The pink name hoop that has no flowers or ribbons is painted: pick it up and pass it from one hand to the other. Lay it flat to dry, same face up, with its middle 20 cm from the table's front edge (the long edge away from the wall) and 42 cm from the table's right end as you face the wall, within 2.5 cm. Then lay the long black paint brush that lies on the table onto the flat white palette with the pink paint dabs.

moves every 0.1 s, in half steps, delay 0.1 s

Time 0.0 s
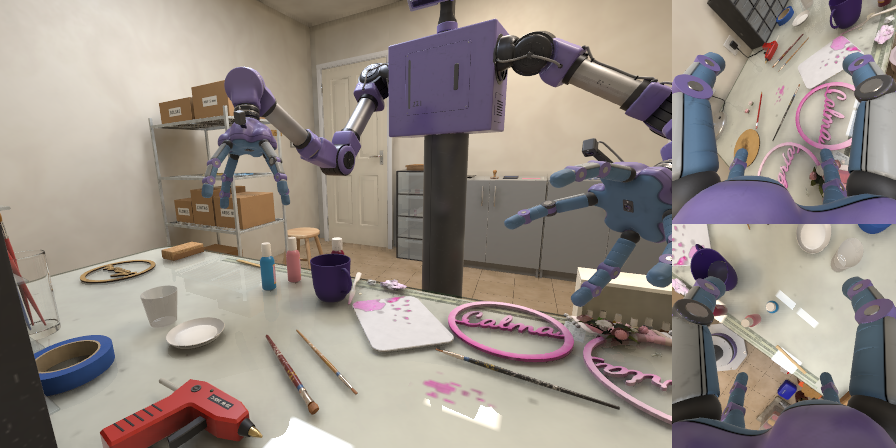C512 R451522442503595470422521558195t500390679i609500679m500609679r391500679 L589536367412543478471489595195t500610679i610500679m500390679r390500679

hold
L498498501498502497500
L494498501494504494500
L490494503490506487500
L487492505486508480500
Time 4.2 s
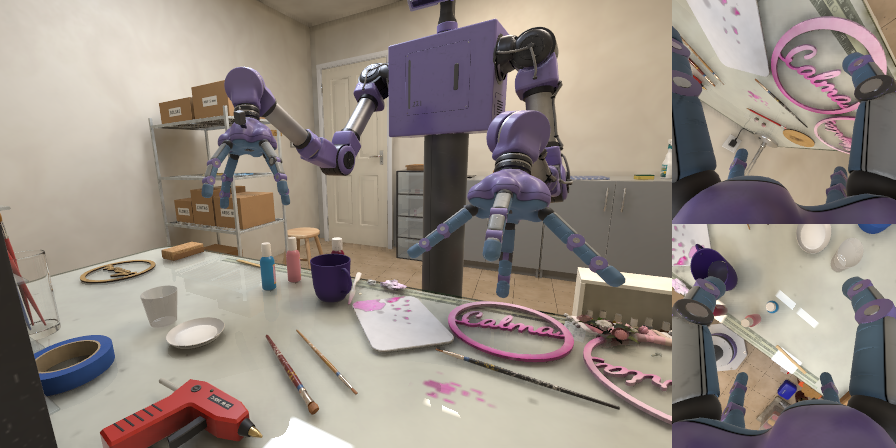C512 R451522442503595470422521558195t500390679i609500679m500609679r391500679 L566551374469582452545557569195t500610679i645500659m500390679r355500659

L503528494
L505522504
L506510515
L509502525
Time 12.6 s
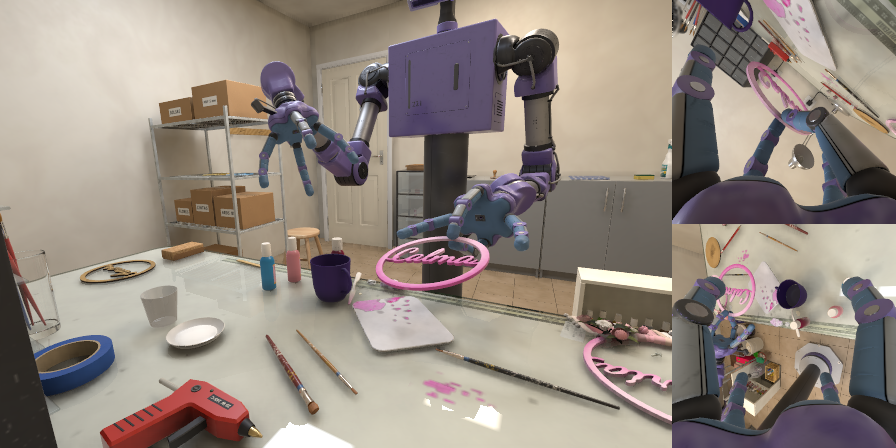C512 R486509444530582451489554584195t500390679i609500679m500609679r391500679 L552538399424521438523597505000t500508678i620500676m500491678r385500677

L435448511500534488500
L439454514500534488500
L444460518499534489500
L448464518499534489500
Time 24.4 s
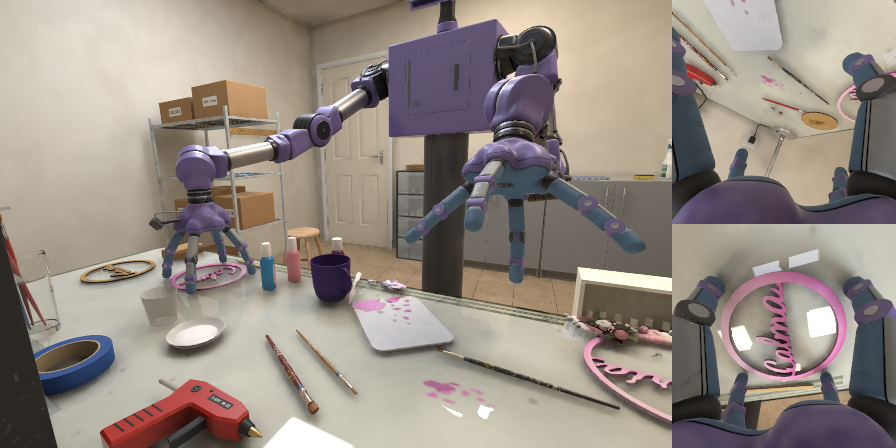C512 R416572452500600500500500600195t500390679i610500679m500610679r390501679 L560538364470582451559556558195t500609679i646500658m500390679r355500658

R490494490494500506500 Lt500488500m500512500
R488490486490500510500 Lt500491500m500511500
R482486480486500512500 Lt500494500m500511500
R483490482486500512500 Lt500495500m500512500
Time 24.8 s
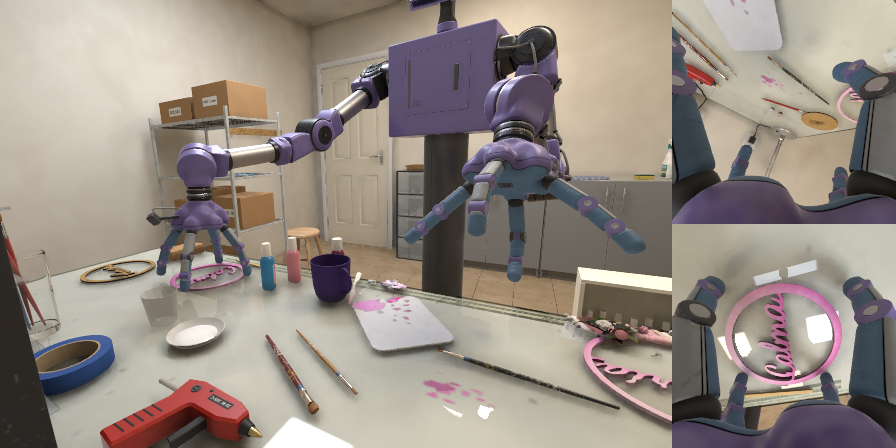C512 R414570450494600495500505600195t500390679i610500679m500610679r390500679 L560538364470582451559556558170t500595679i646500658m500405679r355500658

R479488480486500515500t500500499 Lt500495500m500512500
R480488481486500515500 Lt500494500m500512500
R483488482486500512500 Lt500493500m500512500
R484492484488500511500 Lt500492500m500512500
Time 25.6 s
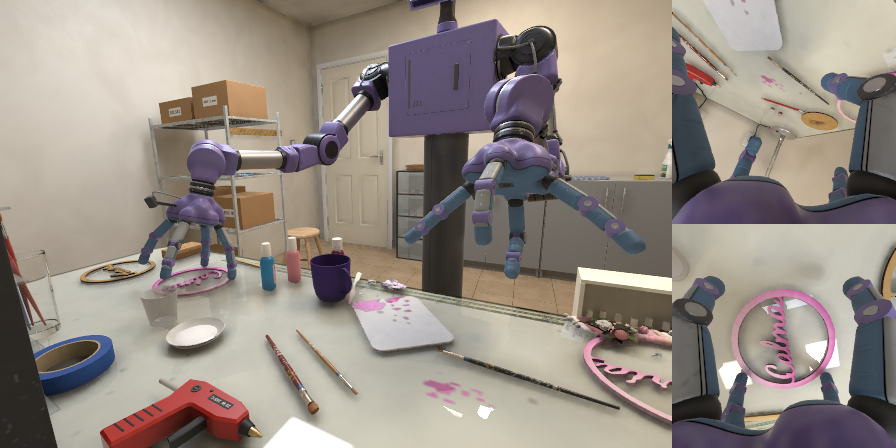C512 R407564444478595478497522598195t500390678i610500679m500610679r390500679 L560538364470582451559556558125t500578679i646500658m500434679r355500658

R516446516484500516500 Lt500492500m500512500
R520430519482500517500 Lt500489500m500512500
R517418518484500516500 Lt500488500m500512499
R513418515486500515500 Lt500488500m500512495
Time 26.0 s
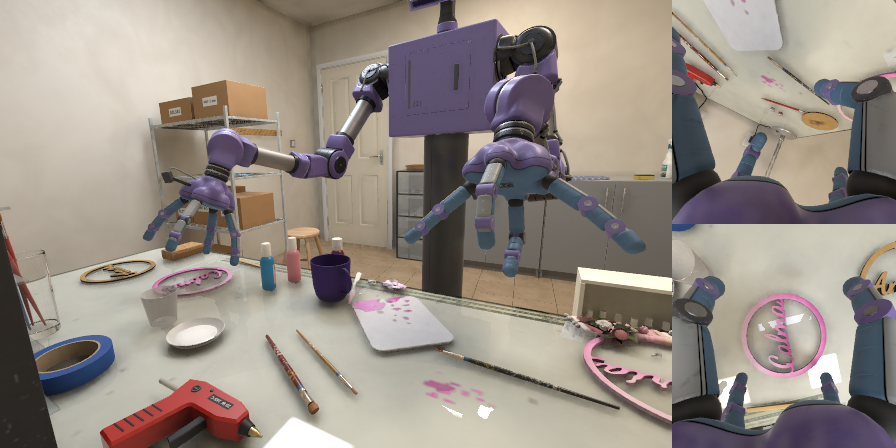C512 R411549447466588466494534594195t500390678i610500679m500610679r390500679 L560538364470582451559556558095t500564679i646500658m500449679r355500658

R511426512488500511500 Lt500488500m500512490
R509446508491500508500 Lt500488500m500512487
R506462506494500506500 Lt500488499m500512489
R502482503 Lt500488493m500512493
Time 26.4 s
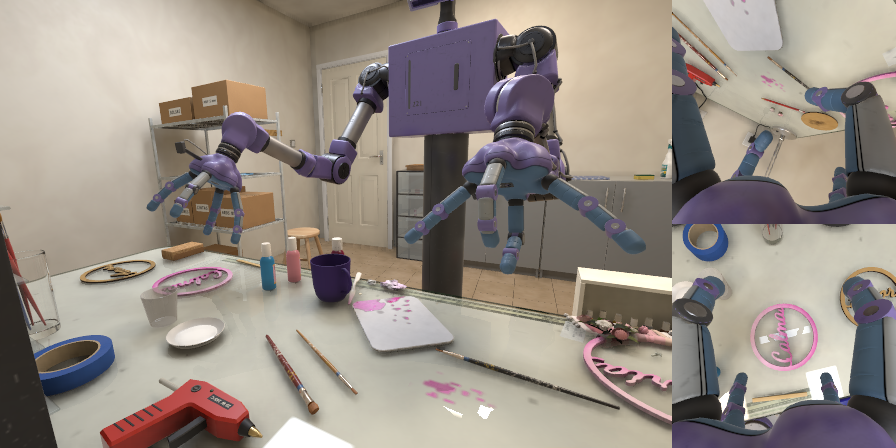C512 R413537449460582460491540591195t500390678i610500679m500610679r390500679 L560538364470582451559556558068t500551679i646500658m500463668r355500658

Lt500488489m500511497
Lt500489488m500511499
Lt500488490m500506499
Lt500490494m500506499
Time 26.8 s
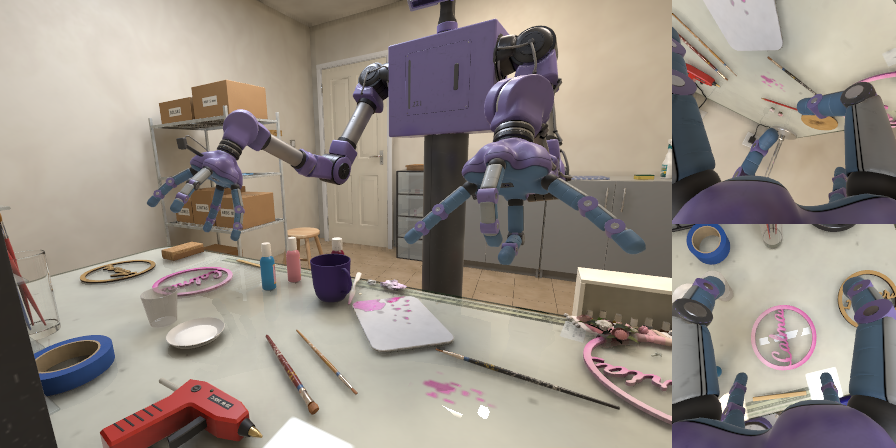C512 R413536449460582459491541591195t500390678i610500679m500610679r390500679 L560538364470582451559556558040t500536667i646500658m500476663r355500658

Lt500493497m500504499
Lt500495499
Lt500496500m500502500
Lt500496500
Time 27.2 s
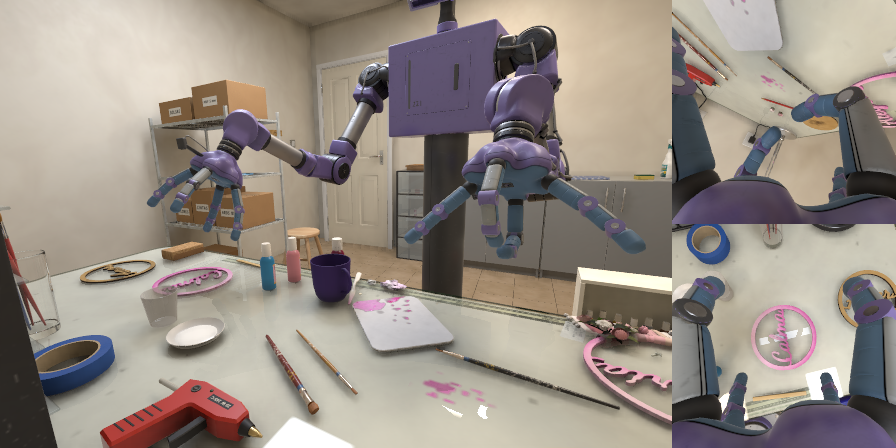C512 R413536449460582459491540591195t500390678i610500679m500610679r390500679 L560538364470582451559556558026t500527663i646500658m500480662r355500658

Lt500495500
Lt500495500
Lt500499500
L501506497502498499500t500497497i497500503m500507496r503500503
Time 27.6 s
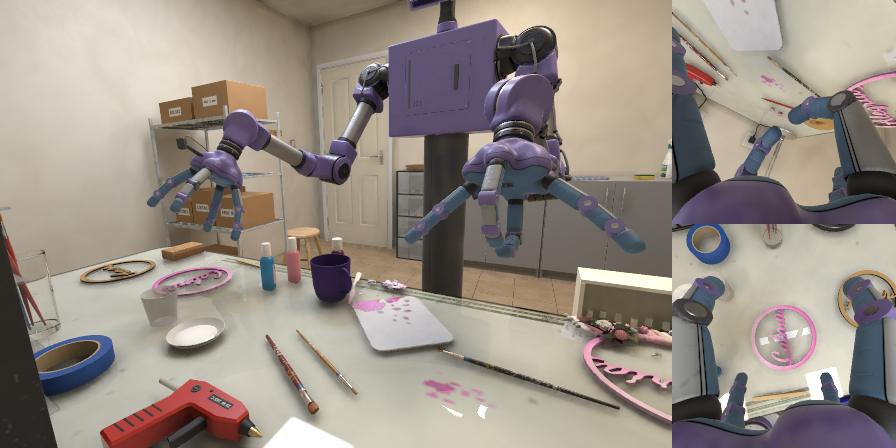C512 R413536449460582459491540591195t500390678i610500679m500610679r390500679 L560538364470582451559556558020t500521663i646500658m500481662r355500658

L500520488504496500500t500498499i499500500m500503499r500500501
L501538477507494501500t500494497i496500503m500507495r504500504
L501556465510492501500t500492496i494500505m500509493r508500506
L499572454515490498500t500501502i505500496m500496503r499500499
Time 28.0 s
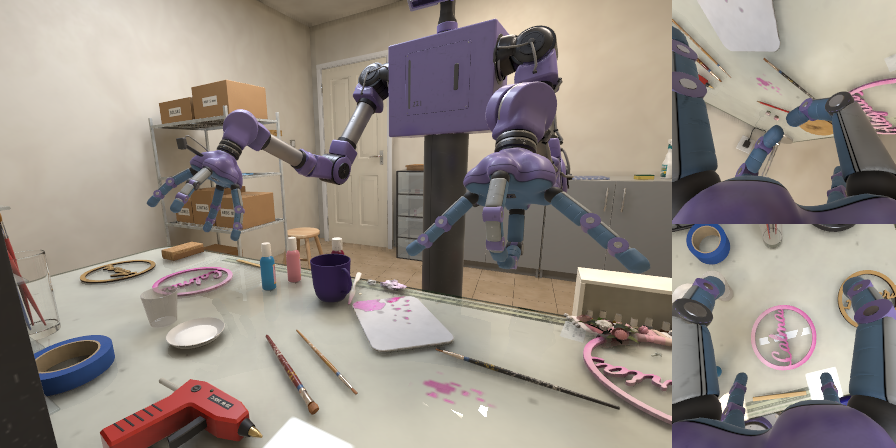C512 R413536449460582459491540591195t500390678i610500679m500610679r390500679 L560545359472584454556553563008t500515660i638500664m500488658r358500661

L495584450520490495500i505500495m500493505
L490586450523492492500t500505504i506500495
L488578459525496488500i505500496
L487562468523498487500
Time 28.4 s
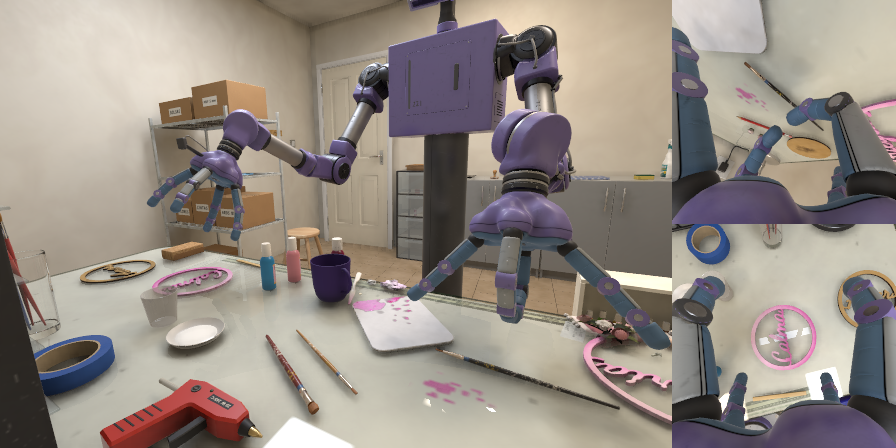C512 R413536449459582460491540591195t500390678i610500679m500610679r390500679 L559561350478591466555541573017t500519663i640500663m500482662r355500658

L490542478517500490500i505500496r499500499
L493524488510500494500
hold
L498502501
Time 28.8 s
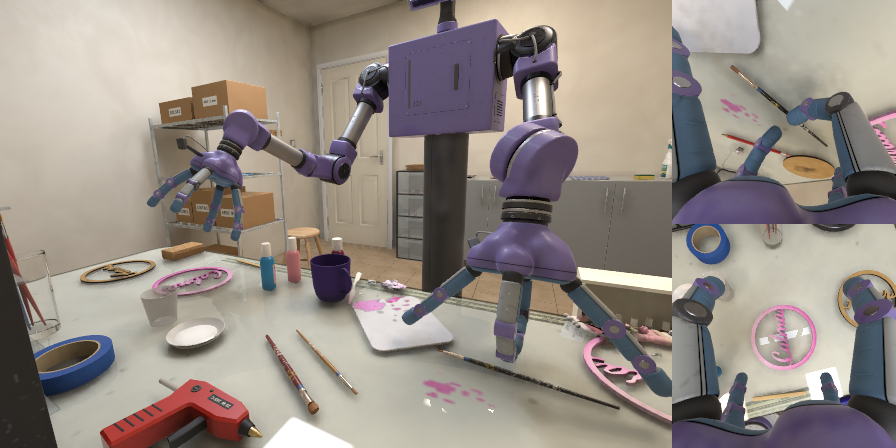C512 R413536449460582460491540591195t500390678i610500679m500610679r390500679 L558570346484596477557529577018t500519663i645500659m500482663r354500658

L501500502500500500500i502500498
hold
hold
L499504498503500498500
L498508497507498496500
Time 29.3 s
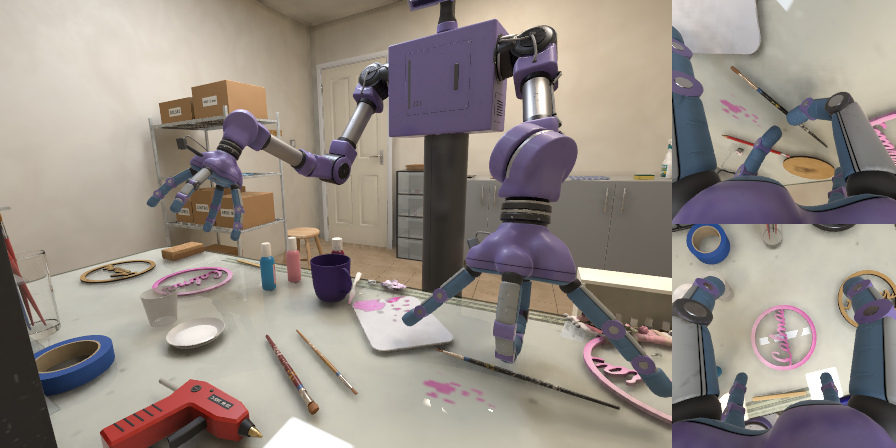C512 R413536449460582459491540591195t500390678i610500679m500610679r390500679 L558570347484596477557528577018t500519663i644500659m500482663r354500657

L497516495509498495500
L498520497509498495500
L499520498507500496500
L500516500
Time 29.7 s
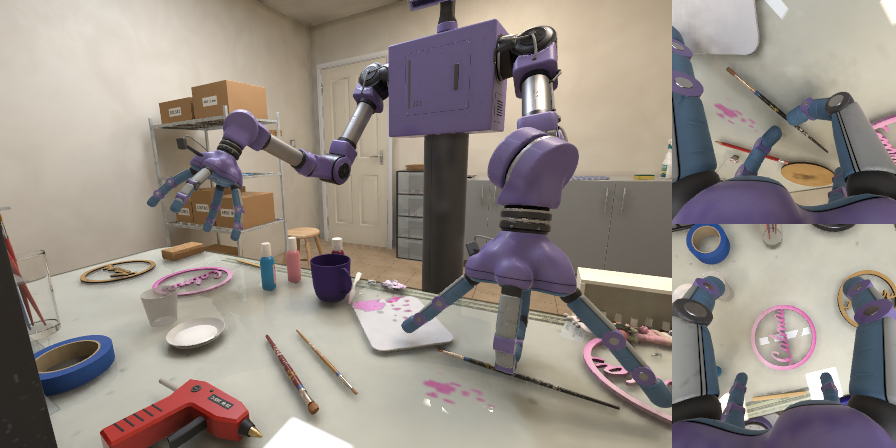C512 R413536449460582460491540591195t500390678i610500679m500610679r390500679 L557573346487598482556522580018t500519663i644500659m500482663r354500657

L500510500
hold
hold
Lt500496500i502500498m500505500
hold
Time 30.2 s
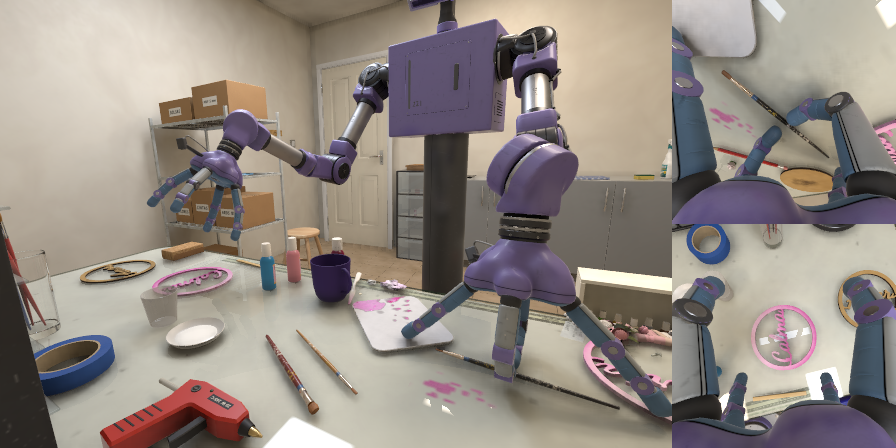C512 R413536449460582459491540591195t500390678i610500679m500610679r390500679 L557575346488598484557520580017t500518662i644500659m500482663r354500657

Lt500496501m500505500
Lt500496501m500505500
Lt500496501m500505500
Lt500495500m500505500
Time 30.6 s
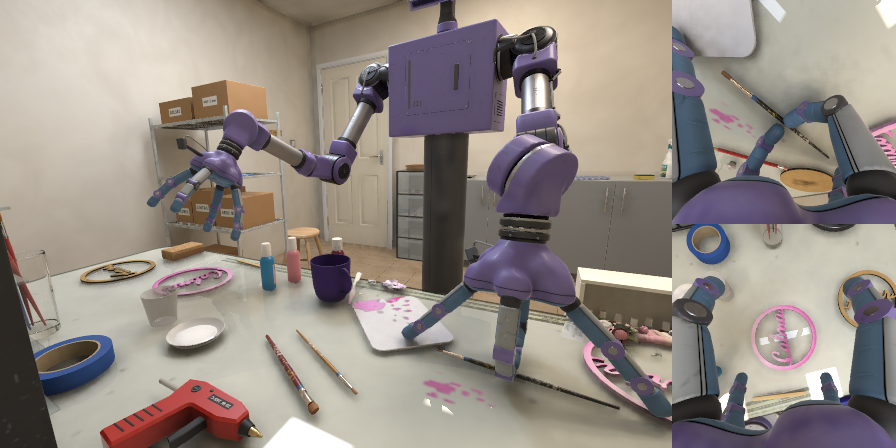C512 R413536449460582459491540591195t500390678i610500679m500610679r390500679 L557575346488598483557520580006t500513663i643500660m500488663r354500657

Lt500495500m500505500
Lt500497500m500502500
Lt500499498i501500499m500504497r502500502
Lt500498496i497500502m500506494r507500506
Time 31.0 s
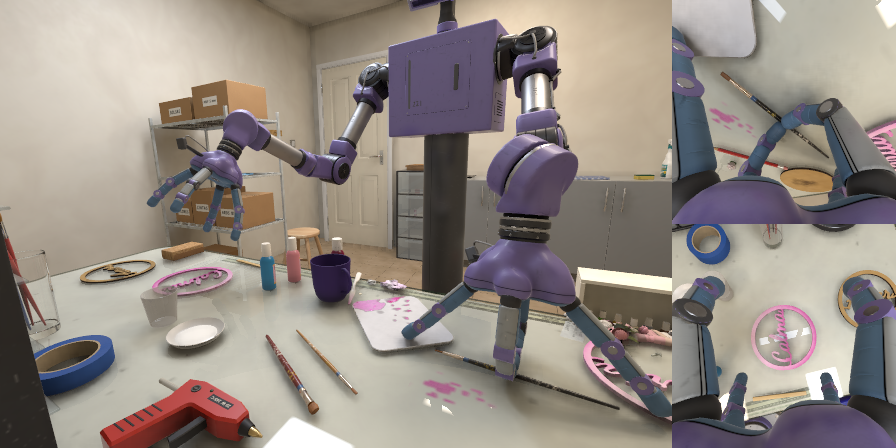C512 R413536449460582459491540591195t500390678i610500679m500610679r390500679 L557575346488598483557521580000t500509664i643500660m500490664r354500657

L500500500i494500505
L500494500t500495497i494500505m500506495r508500506
L500488500t500495498i495500504m500506496r508500506
L501480502496500500500i496500503r508500506
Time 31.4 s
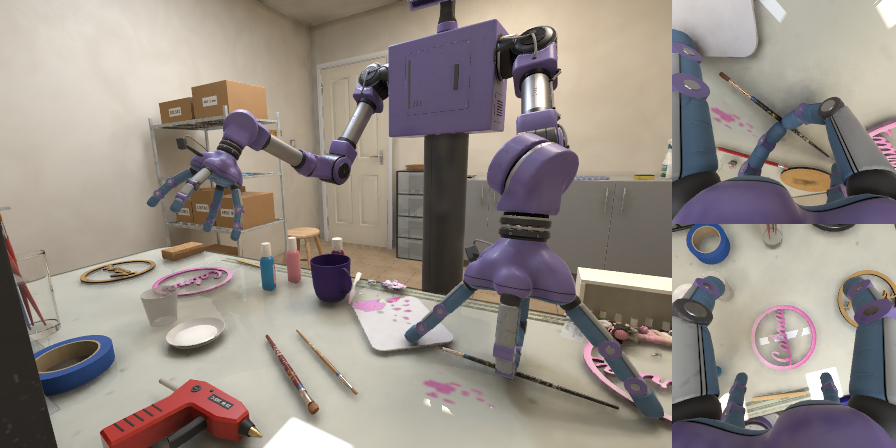C512 R413536449460582459491540591195t500390678i610500679m500610679r390500679 L557574346488598484557521580000t500510663i636500666m500491663r362500664

L503472505494500501500i497500502r508500505
L504472507493500504500r508500505
L504476507493500504500i499500501r508500505
L502486503495500503500i497500502r508500505
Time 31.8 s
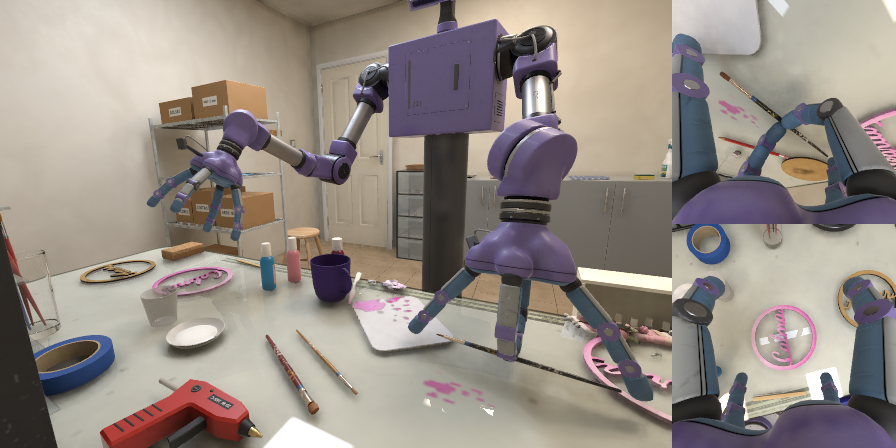C512 R413536449460582459491541591195t500390678i610500679m500610679r390500679 L558569347486597479556525579000t500509664i632500669m500490664r372500670

hold
Li498500501
hold
L498500501i499500500m500506496r502500501
L495500507498504504500t500497498m500505497r499500499
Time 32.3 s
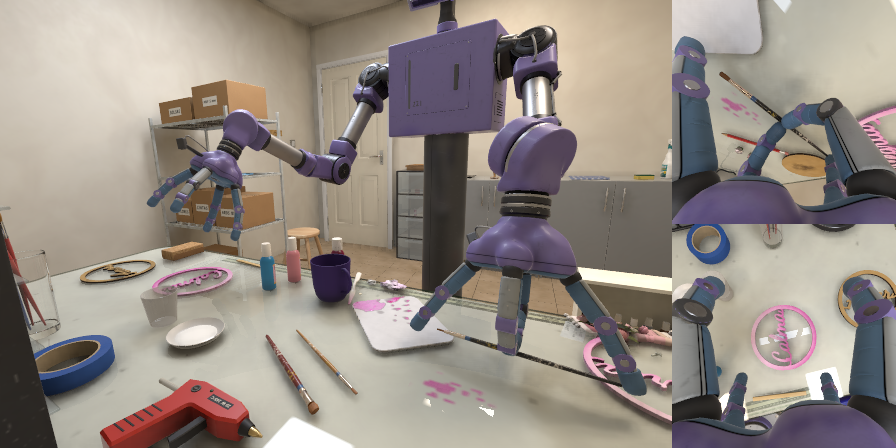C512 R413536449460582459491540591195t500390678i610500679m500610679r390500679 L558568347485596477556527578000t500509664i630500670m500490664r376500673

L486498515492508507500r498500498
L478496526484512509500i498500501r497500498
L468494537479518512500t500497497i499500500r497500498
L465492547477524513500
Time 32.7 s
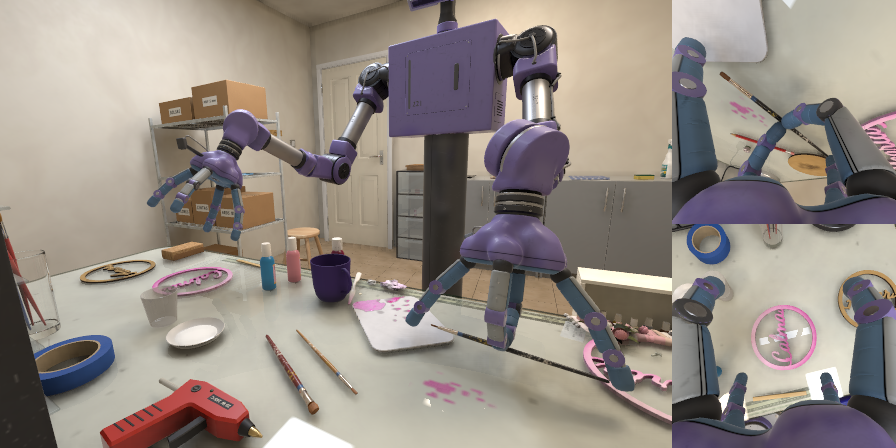C512 R413536449460582459491540591195t500390678i610500679m500610679r390500679 L555567350480594473559534573000t500509664i628500671m500491664r375500672

L462488554479528512500t500496497m500506496r499500500
L458488560482532505500t500496497i498500501m500507495r502500501
L457490561487534501500i496500502r504500502
L454494561493536495500i495500503r505500503
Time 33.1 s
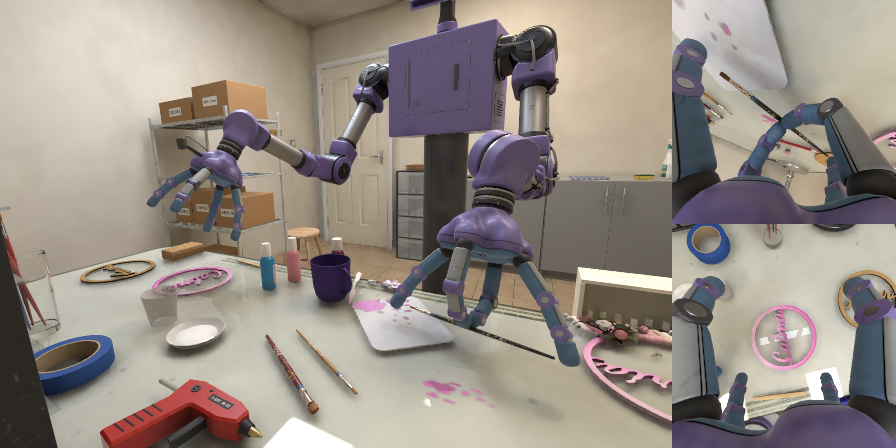C512 R413536449460582459491541591195t500390678i610500679m500610679r390500679 L547565361467588464569548554000t500509664i627500671m500491664r373500671

L454500561498536492500
L451502560506534485500
L450504558512532481500
L449502552516528479500i498500501r503500501
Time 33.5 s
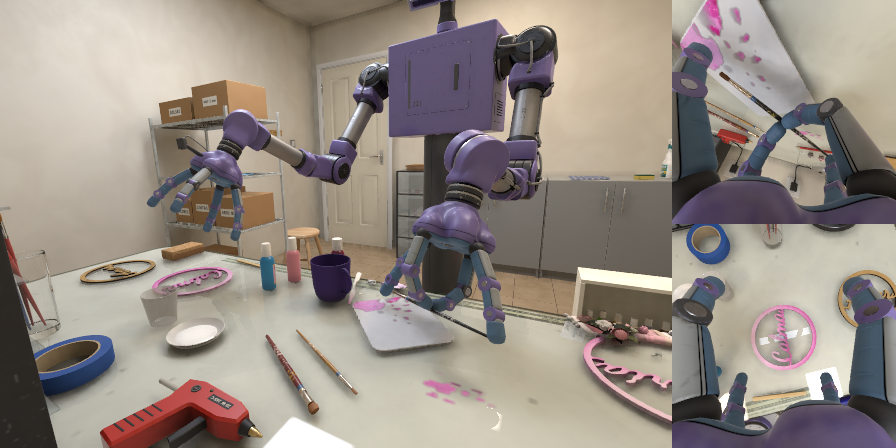C512 R413536449460582460491540591195t500390678i610500679m500610679r390500679 L535564376465590474585542531000t500509664i622500674m500491664r376500673

L455506546518522476500
L467518530521514477500
L479532516522508478500
L494538506514504485500
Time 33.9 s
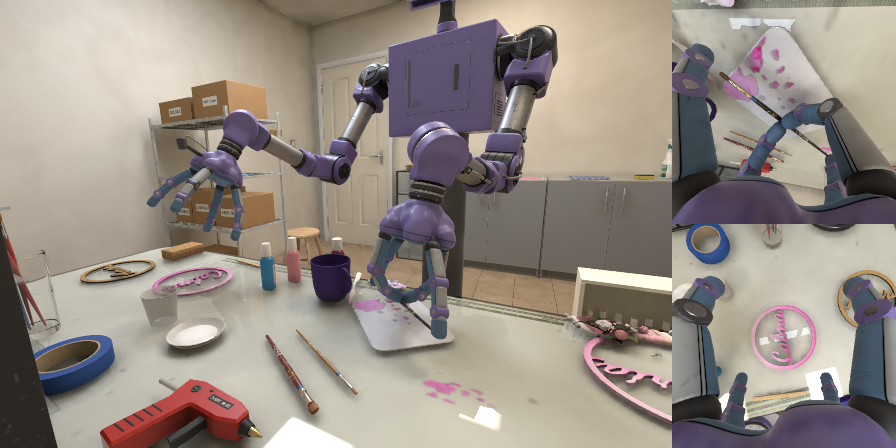C512 R413536449460582460491540591195t500390678i610500679m500610679r390500679 L528566385476596488594526523000t500509664i621500674m500491664r377500673

L499532503507502492500
L500520500
Lt500497497i503500498m500505496r499500500
Li505500497r497500499
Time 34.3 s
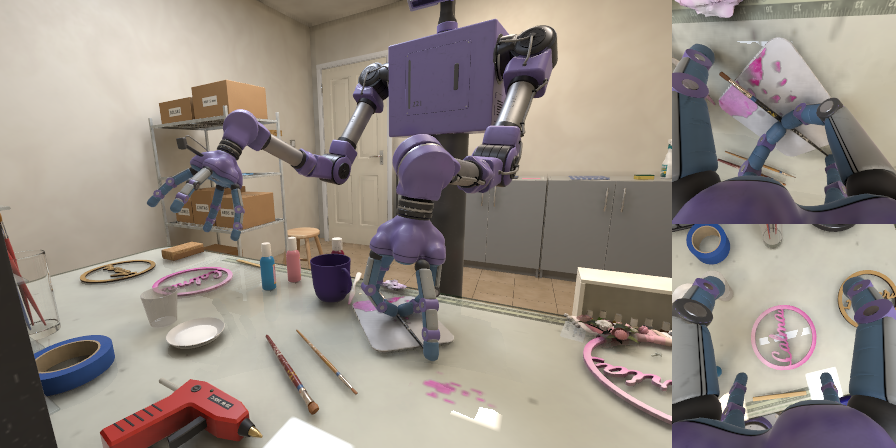C512 R413536449460582460491540591195t500390678i610500679m500610679r390500679 L527573385483599496596517522000t500509664i621500674m500491664r377500673

Li506500497r496500498
Lt500498498i503500499m500504497r498500499
Lt500499499i499500501m500501499r501500500
Lt500501500i495500502m500499500r502500501
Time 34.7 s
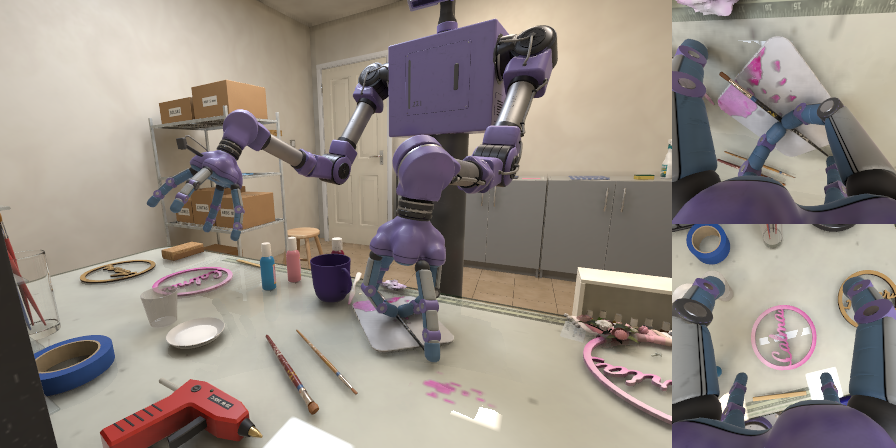C512 R413536449460582459491540591195t500390678i610500679m500610679r390500679 L527573385483599496596517522000t500510663i627500671m500491664r373500672

Lt500503500i496500502m500496500r502500501
Lt500506500m500494500
Lt500508500i511500494m500491500r490500494
Li517500489r485500490
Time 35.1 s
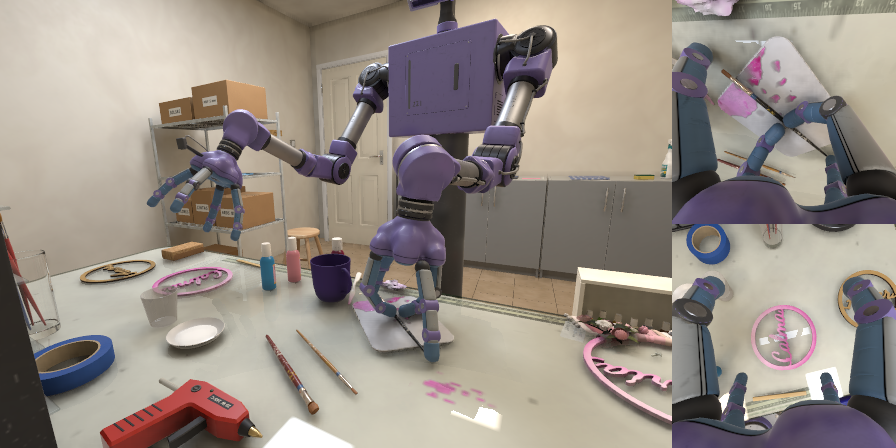C512 R413536449460582459491540591195t500390678i610500679m500610679r390500679 L527573385483598496596517522007t500514663i623500673m500487663r375500672

Li518500488r484500489
Li513500490m500498500r488500491
Li508500494r492500494
L500498500i505500496
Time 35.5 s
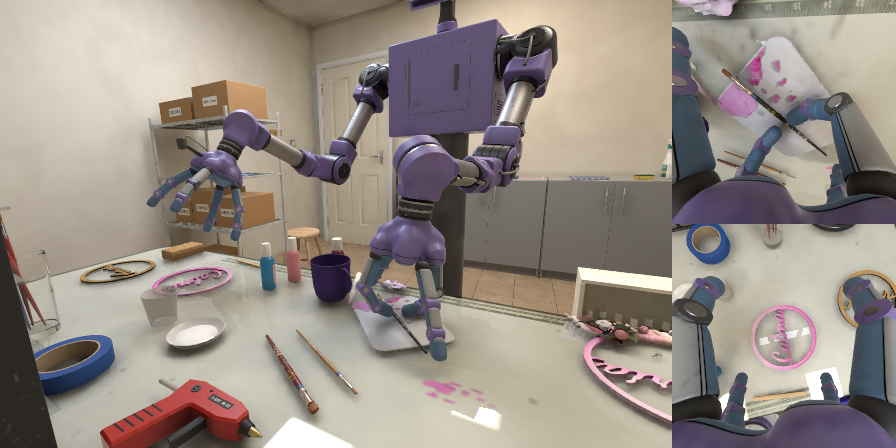C512 R413536449460582459491540591195t500390678i610500679m500610679r390500679 L527573385483598496596517522018t500518663i643500660m500481663r356500660

L500484500r498500498
L501464502
L504436500498500504500r498500498
L510418501493500508500t500506500m500495500r497500497
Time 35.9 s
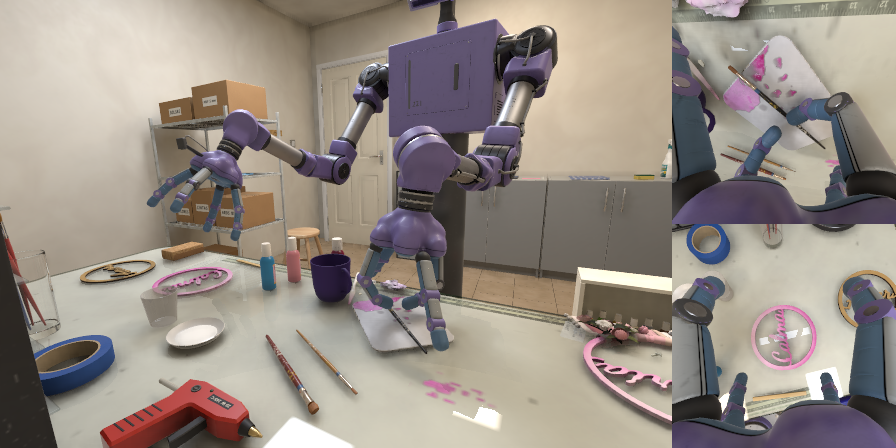C512 R413536449460582459491540591195t500390678i610500679m500610679r390500679 L527568386483598495596518522018t500518663i645500658m500481663r357500660

L518412504487498517500t500516501i501500499m500483503
L526414506479498523500t500518506m500480508
L531418506476498527500t500515507
L531422506475498528500t500508506r496500496
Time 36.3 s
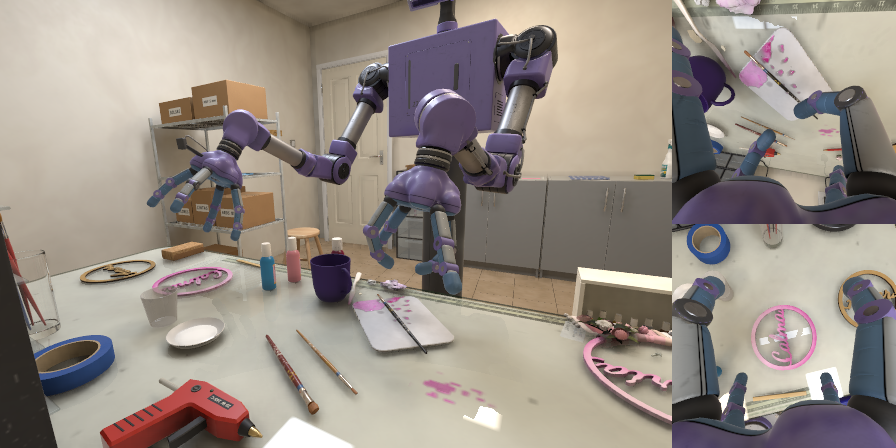C512 R413536449460582459491541591195t500390678i610500679m500610679r390500679 L531549386470594483592533520049t500534667i645500659m500465668r357500660

L530428504476500527500
L528434505479500523500t500502502
L521450504483500519500t500501500
L513466502489498513500t500499499
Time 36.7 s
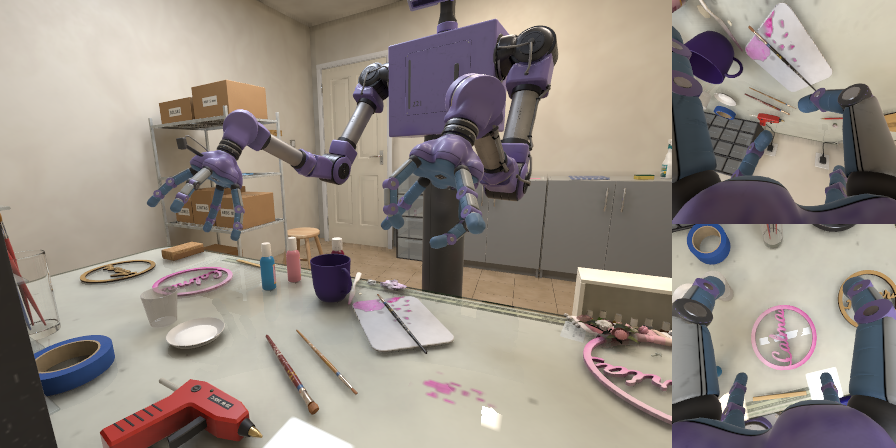C512 R413536449460582459491541591195t500390678i610500679m500610679r390500679 L536534387454583468584552514060t500540672i645500659m500461671r357500660

L507482501495500507500t500498498
L502494499498500504500t500500499
Lt500501501
Lt500501501
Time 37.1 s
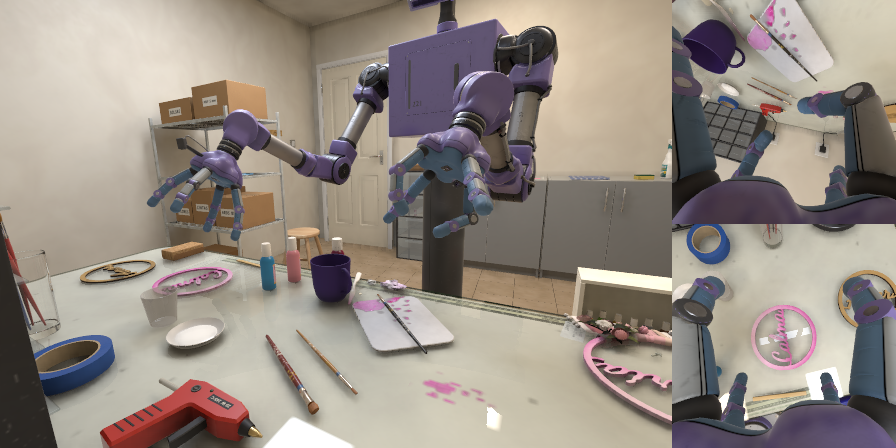C512 R413536449460582459491540591195t500390678i610500679m500610679r390500679 L537531387450579465581557512059t500539670i645500659m500461671r357500660

L500500500
hold
hold
hold
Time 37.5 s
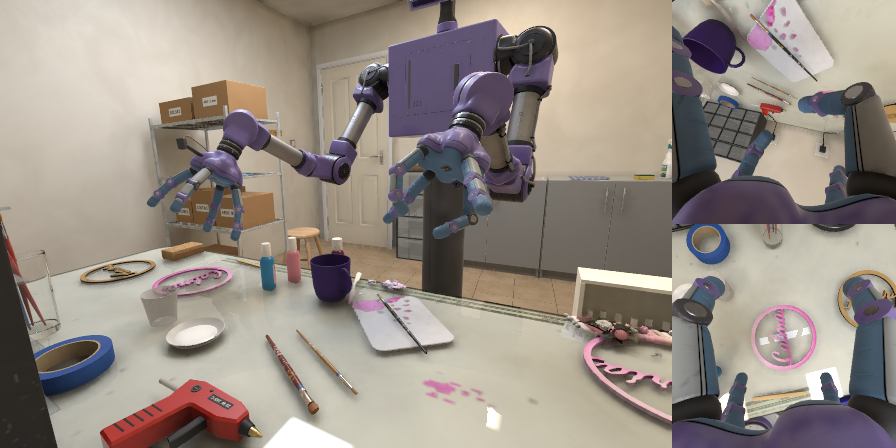C512 R413536449460582459491540591195t500390678i610500679m500610679r390500679 L537531387450579465581557512059t500540671i645500659m500461671r357500660

hold
hold
hold
hold
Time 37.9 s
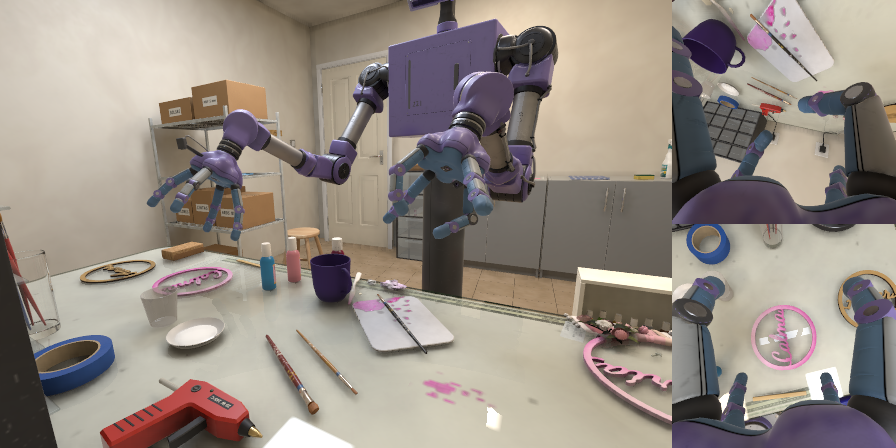C512 R413536449460582459491540591195t500390678i610500679m500610679r390500679 L537531387450579465581557512059t500540671i645500659m500461671r357500660

done
